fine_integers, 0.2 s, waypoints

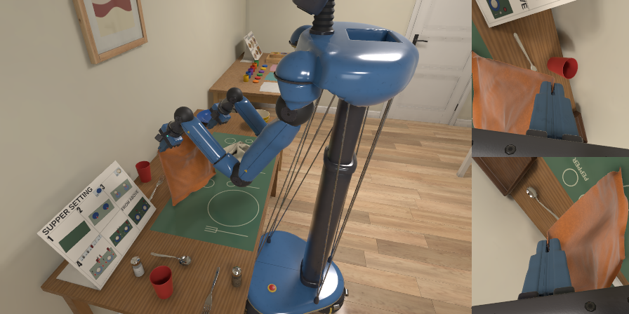R 492 -149 1067, 59 -9 -80, -69 45 -56, 2. L 627 105 1068, 59 -9 -80, 70 -45 56, 2. Base. Camera 53 1017 1719, 21 -80 -56, -97 -25 -1
49227,-14881,106652,-13271,22259,-5475,211,62689,10485,106833,22792,13617,6779,205,0,0,0

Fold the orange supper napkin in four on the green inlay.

49291,-15165,108970,-12346,22026,-5798,0,64254,9402,109148,22701,12753,7503,0,15,0,0
